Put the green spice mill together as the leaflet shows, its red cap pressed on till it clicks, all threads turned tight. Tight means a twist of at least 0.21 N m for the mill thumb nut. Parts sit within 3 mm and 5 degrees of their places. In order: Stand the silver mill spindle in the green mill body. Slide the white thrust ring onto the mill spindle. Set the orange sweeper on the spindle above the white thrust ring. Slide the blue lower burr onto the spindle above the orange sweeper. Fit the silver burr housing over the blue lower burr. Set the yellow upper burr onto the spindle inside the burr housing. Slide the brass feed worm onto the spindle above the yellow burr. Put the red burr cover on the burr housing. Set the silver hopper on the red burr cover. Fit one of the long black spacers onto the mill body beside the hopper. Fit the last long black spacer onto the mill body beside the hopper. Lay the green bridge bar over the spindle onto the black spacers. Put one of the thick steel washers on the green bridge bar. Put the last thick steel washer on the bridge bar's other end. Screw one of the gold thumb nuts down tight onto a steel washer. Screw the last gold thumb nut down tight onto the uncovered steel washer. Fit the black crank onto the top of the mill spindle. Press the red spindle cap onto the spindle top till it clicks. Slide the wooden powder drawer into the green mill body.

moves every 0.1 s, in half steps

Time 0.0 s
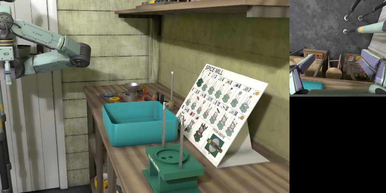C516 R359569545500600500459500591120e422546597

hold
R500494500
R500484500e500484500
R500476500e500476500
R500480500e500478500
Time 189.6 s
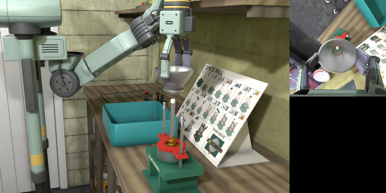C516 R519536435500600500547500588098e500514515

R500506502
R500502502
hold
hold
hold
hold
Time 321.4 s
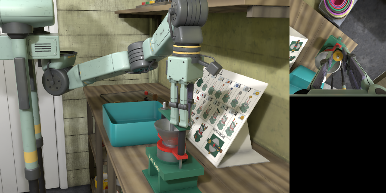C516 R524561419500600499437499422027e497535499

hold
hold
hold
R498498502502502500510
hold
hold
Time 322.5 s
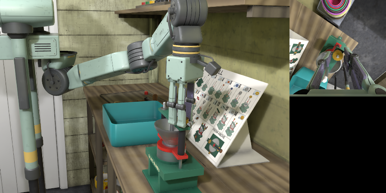C516 R524561419500600500436500423037e497534498

R500500500500450500500
R500500500500424500500
R500500500500406500500e498494502
R500500500500398500500
R500498500500398500500
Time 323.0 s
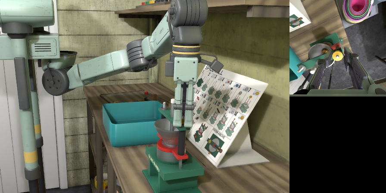C516 R524561419500600500499500400037e497533499

R500500500500396500500
R500500500500396500500e499494504
R500500500500396500500
R500500500500398500500
R500502500500396500500e499494504
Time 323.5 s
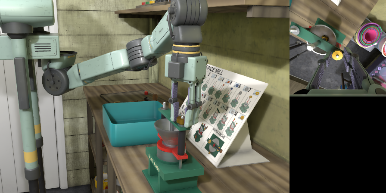C516 R524561419500600500581500441037e497533499

R500500500500398500500
R500498502500398500500
R500500500500398500500e498492502
R500500500500402500500
R500498500500422500500
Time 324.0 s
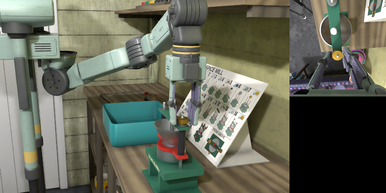C516 R524561419500600500596500529037e496531500

R500500500500444500500
R500492500500468500500
R500472500500488500500
R500446502e480468485
R498426502500500500500e471458478
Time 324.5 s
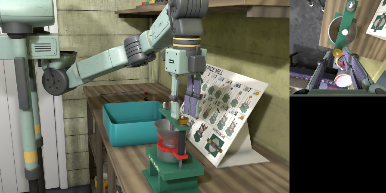C516 R524555420500600500584500554037e494528498

R494428517500496500505e479462493
R489452536500488500500e500476530
R485476565500480500500e520486574
R478496590500474500500e531494609
R474510604500470500500e531500625
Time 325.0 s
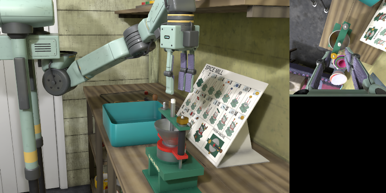C516 R520544432501600500576500564042e495521510

R472514609500468502500e521504626
R470518609500468502500e512506621
R472522609500468502500e502510621
R474526608501468504500e495512616
R475530610503468504500e487514615
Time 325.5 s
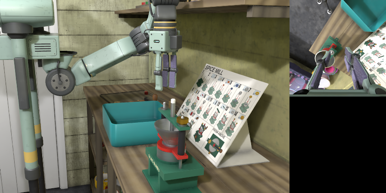C516 R513549461501600499555500584042e498523543

R474530608502468502500e479514612
R476530608500468502500e472518609
R478530608500470502500e466520606
R478532608500470502500e459522602
R478532608500468502500e451524601
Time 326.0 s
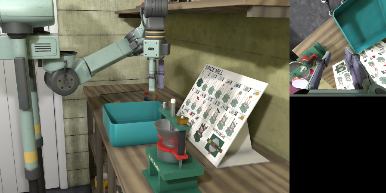C516 R507557489501600499529500596042e490528572

R480532610500468502500e431510602
R480532610502470502500e416496598
R480534610502470502500e414506592
R482532607500470502500e418524584
R484532609500468502500e406516577
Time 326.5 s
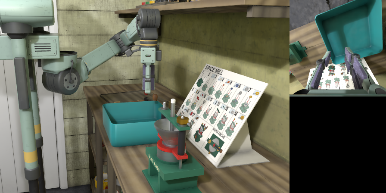C516 R502566517500600499501501600042e469532598

R484530609500468502500e392500567
R484530605502470502500e397508558
R484532607502470500500e394508549
R486532609502470500500e389504541
R486530607500470500500e399510530
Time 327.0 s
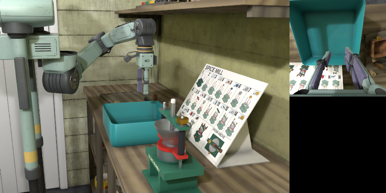C516 R498574546500600500473500596042e441534613

R488530607500468500500e411526526
R491532610502468500500e414524520
R491532610502470502500e412498508
R488530609502470502500e419492501
R490530608502470500500e432506501
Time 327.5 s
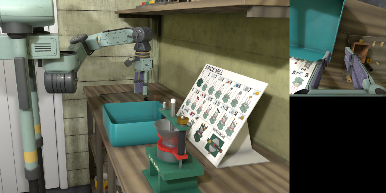C516 R495582575500600500447500585042e417537617

R493530610500470500500e442522504
R493528612500468500500e454522502
R493526610502468500500e462520501
R495526610502470500500e468516500
R496526605502470500500
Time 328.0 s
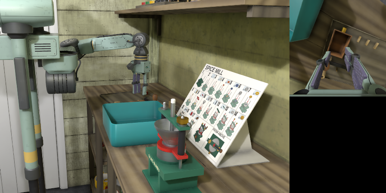C516 R493590604500600499426500567042e405542618

R497522597502472500500
R498524575502480500500
R500530542502488500500
R500530518
R501524506
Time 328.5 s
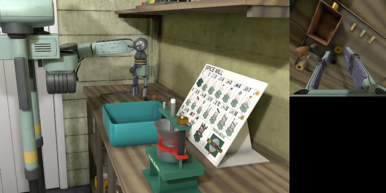C516 R493597620500600499416500554042e403547618

R502516500
R502508500
Re498492498
hold
hold
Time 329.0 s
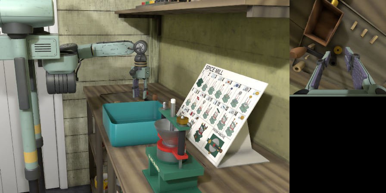C516 R493599621500600500416500554042e403547618

hold
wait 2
R500516498
R500534500
R500542500
R500536500
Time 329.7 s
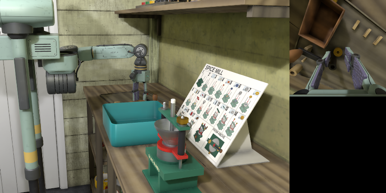C516 R493605621500600500416500554042e403550619

R500526500
R500518500
R500510500
R500506500
hold
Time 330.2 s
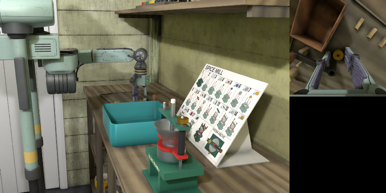C516 R493609620500600500416500554042e403553619

hold
R500500500500500500476
hold
hold
hold
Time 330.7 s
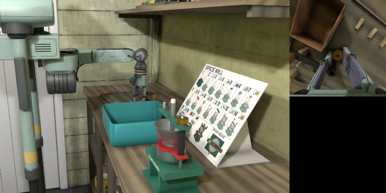C516 R493609620500600500416500554028e403553619

hold
hold
hold
hold
hold
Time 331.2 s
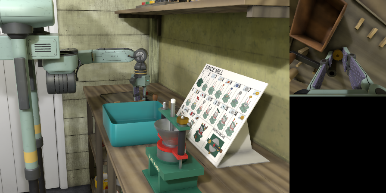C516 R493609620500600500416500554027e403553619

hold
R500482500
R500460500e502476498
R499436496e503462496
R500424488e501458494
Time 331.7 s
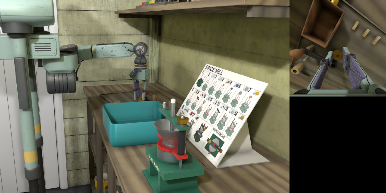C516 R493600620500600500416500554027e403549619

R504436467500498500500
R508454442
R513470418500496500500
R515476401498496500500e524472497
R514480395498496500500
